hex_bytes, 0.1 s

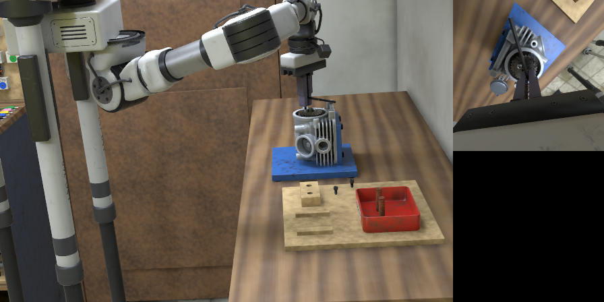R 151 490 1756, 0 100 0, -73 0 -69, 4. Base. Camera 657, -3 32 95, 100 8 0

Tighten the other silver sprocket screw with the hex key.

8018007F47FE7FDA5CFFF800800800
